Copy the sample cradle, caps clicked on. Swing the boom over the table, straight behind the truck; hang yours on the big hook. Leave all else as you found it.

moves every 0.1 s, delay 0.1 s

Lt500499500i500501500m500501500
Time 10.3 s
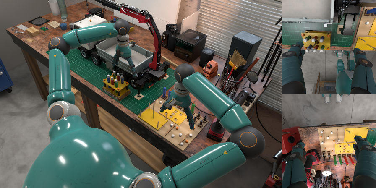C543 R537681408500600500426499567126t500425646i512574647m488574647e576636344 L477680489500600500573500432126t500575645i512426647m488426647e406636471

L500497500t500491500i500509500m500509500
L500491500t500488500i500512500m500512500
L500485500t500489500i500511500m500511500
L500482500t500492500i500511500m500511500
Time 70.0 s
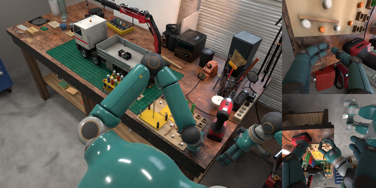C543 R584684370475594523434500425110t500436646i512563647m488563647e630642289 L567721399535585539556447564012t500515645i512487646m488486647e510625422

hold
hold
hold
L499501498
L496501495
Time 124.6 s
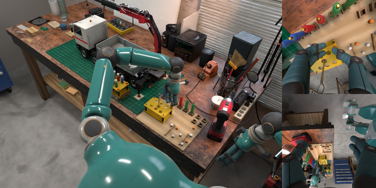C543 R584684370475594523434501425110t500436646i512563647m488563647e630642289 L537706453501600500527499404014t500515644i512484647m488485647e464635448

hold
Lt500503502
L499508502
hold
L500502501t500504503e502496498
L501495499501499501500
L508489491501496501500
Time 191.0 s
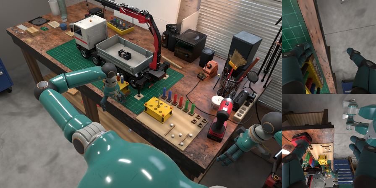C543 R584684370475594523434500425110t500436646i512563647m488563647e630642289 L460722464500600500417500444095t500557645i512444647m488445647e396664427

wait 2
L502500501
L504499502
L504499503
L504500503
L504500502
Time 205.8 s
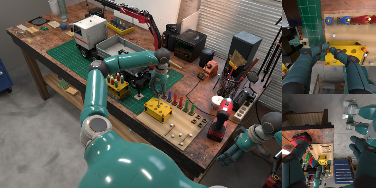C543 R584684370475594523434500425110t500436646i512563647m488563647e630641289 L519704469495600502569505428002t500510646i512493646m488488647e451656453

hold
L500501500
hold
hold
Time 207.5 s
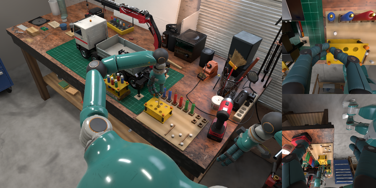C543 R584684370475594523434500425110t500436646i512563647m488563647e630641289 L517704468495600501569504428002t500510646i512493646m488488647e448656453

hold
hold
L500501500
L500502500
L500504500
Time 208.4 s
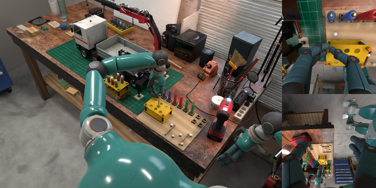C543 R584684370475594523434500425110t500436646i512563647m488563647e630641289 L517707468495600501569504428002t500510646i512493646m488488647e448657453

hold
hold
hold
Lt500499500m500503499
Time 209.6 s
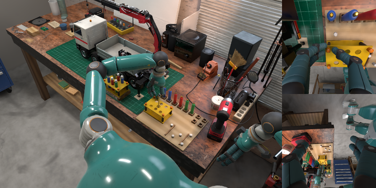C543 R584684370475594523434500425110t500436646i512563647m488563647e630641289 L517708468495600501569504428016t500517646i512485647m488483647e448657453

hold
L500497500500500499500
L500490500500500498500
L497488502500501497500
L492491506499501497500
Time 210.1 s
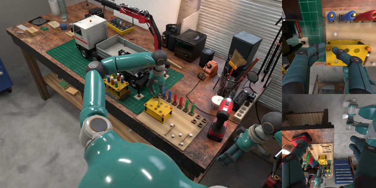C543 R584684370475594523434500425110t500436646i512563647m488563647e630641289 L517705469497600501569503428016t500517646i512484646m488484646e446656453

L489497508499500497500
L490502507
L493505504
L497505502
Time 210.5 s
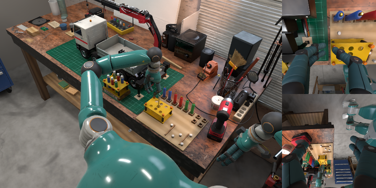C543 R584684370475594523434500425110t500436646i512563647m488563647e630641289 L513705471500600500569500428016t500517646i512484646m488484646e442656452

L500506500
L500507500
L500508500
L500509501
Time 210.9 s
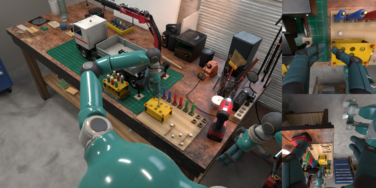C543 R584684370475594523434501425110t500436646i512563647m488563647e630641289 L513706471501600500569500428014t500514645i512484646m488484646e441657452

Lt500504501
hold
Lt500505502
Lt500505502
Lt500506502
L499503501t500506503
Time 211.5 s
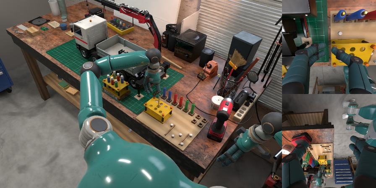C543 R584684370475594523434501425110t500436646i512563647m488563647e630641289 L513706471501600500569500428014t500515644i512484646m488484646e441657452

L499494500t500507503
L507487495500501501500t500507503i500499500m500499500
L519484486500503500500t500502501
L531490488501504500500t500498499
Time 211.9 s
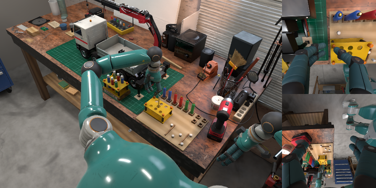C543 R584684370475594523434500425110t500436646i512563647m488563647e630641289 L516702469500600500568500427021t500522647i512483646m488483646e445656453

L539500500501504501500t500497499
L533513507500504500500
L517527506e513508501
L504532502e501510501
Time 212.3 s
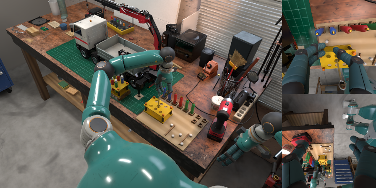C543 R585684370475594523434500425110t500436646i512563647m488563647e630641289 L529707470500600500564500423019t500519646i512483646m488483646e457658454

L500527500
L500519500
L500509500
L500506500
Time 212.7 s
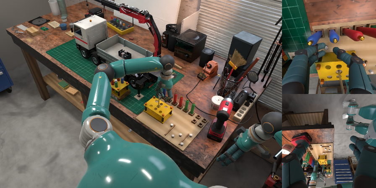C543 R584684370475594523434501425110t500436646i512563647m488563647e630641289 L529715470500600500564500423019t500519646i512483646m488483646e456661454

hold
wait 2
L499501500
L497502501
L495502503
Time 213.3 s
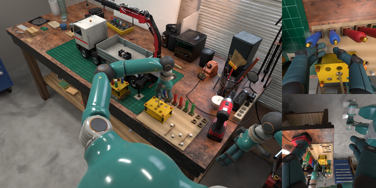C543 R584684370475594523434500425110t500436646i512563647m488563647e630641289 L529716470500600500564500423019t500519646i512483646m488483646e456662454

L495502503
L497503502
L499504501
L500505501
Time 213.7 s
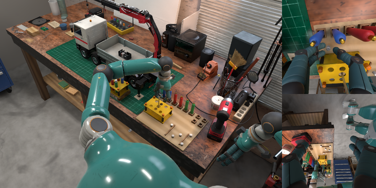C543 R584684370475594523434500425110t500436646i512563647m488563647e630641289 L527717471500600500564500423019t500519646i512483646m488483646e455662454

L500505500
L500505500
L500505500
L500505500
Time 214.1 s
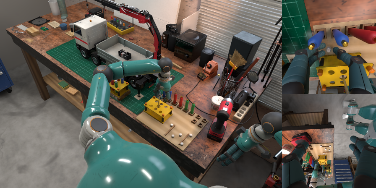C543 R584684370475594523434500425110t500436646i512563647m488563647e630641289 L527719471500600500564500423019t500519646i512483646m488483646e455663454

L500505500
L500505500
L500505500
L500504500
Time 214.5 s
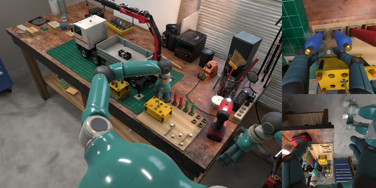C543 R584684370475594523434500425110t500436646i512563647m488563647e630641289 L527721471500600500564500423019t500519646i512483646m488483646e455664454

L500500500
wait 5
Lt500494500i500504500m500504500
hold
Li500504500m500504500
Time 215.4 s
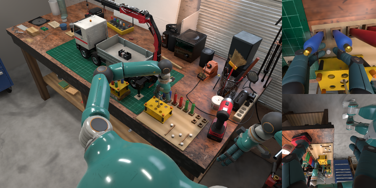C543 R584684370475594523434500425110t500436646i512563647m488563647e630641289 L527721471500600500564500423015t500516646i512485646m488484646e455664454

Lt500494500i500505500m500505500
Lt500494500
Lt500499499i500505500m500499500
Li500505500m500500499
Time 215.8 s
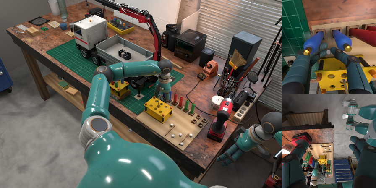C543 R584684370475594523434501425110t500436646i512563647m488563647e630641289 L527721471500600500564500423006t500511647i512490646m488487647e455664454

Lt500501499i500505500
Lt500499500i500500499
Lt500495499i500501499m500503499
L500497500
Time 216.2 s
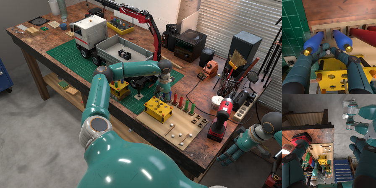C543 R584684370475594523434500425110t500436646i512563647m488563647e630641289 L527721471500600500564500423005t500512646i512493646m488486647e455664454

L500490500
L500479500t500498499m500504499
L500467500
L500459500500501500500
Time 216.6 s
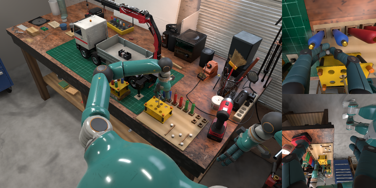C543 R584684370475594523434500425110t500436646i512563647m488563647e630641289 L527715471500600500564500423004t500510645i512494646m488486647e455661454

L500455500500504501500
L502457500500510501500
L505463499500520501500
L509472498500529501500e513480497
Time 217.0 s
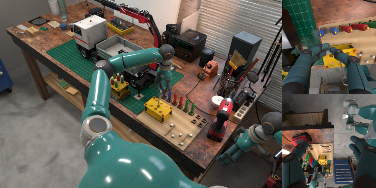C543 R584684370475594523434500425110t500436646i512563647m488563647e630641289 L528697471500600501555501417004t500511645i512494646m488486647e458653453

L517483497501532501500e518483497
L525491496501532501500e525491498
L528498496501532501500e528499498
L528499496501531501500e527499497
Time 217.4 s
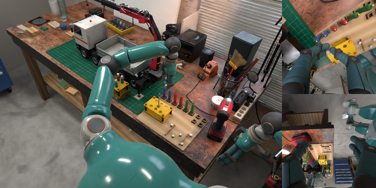C543 R584684370475594523434500425110t500436646i512563647m488563647e630641289 L536690470499600502512502401004t500511645i512494646m488486647e468649452

L525503496501529501500
L521506497501523500500
L512508498501513499500
L504509499
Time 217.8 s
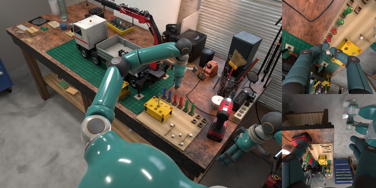C543 R584684370475594523434501425110t500436646i512563647m488563647e630641289 L546692468499600503474503404004t500511645i512494646m488486647e476650451

L500506500
L499504500t500497499
hold
L500502500
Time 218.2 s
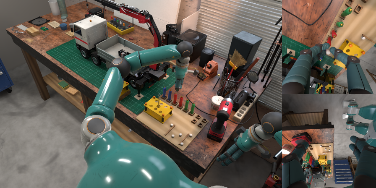C543 R584684370475594523434501425110t500436646i512563647m488563647e630641289 L546694468499600504472503404004t500511645i512494646m488486647e475651451

hold
hold
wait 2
L502502500500500501500
L503504500
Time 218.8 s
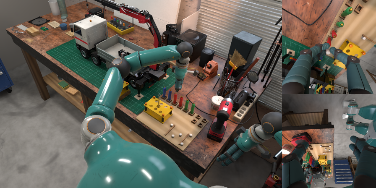C543 R584684370475594523434500425110t500436646i512563647m488563647e630641289 L546695468499600504473503404003t500510645i512494646m488486647e476651451

L502505500
L500505500
L500505500
L500505500
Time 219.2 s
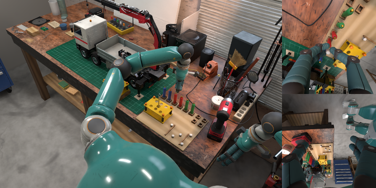C543 R584684370475594523434500425110t500436646i512563647m488563647e630641289 L547697468498600504473503404003t500510645i512494646m488486647e476652451

L500506500
L500506500
L500505500
L500505500
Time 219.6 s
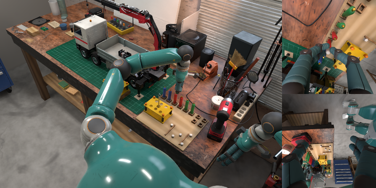C543 R584684370475594523434500425110t500436646i512563647m488563647e630641289 L547699468498600504473503404003t500510645i512494646m488486647e476653451

L500505500
L500505500
hold
hold
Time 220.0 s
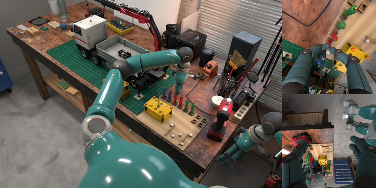C543 R584684370475594523434500425110t500436646i512563647m488563647e630641289 L547701468498600504473503404003t500510645i512494646m488486647e476654452

hold
Lt500498499m500503499
Lt500499500m500501500
Lt500501500i500499500m500499500
Lt500503500i500497500m500497500
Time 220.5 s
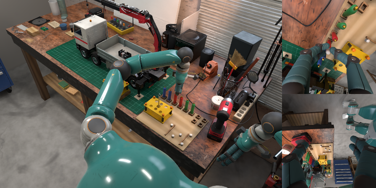C543 R584684370475594523434500425110t500436646i512563647m488563647e630641289 L547701468498600504473503404004t500511645i512494646m488485647e476654452

Lt500504500i500496500m500496500
Lt500506500i500492500m500495500
Lt500506500i500491501m500497500
Lm500500499
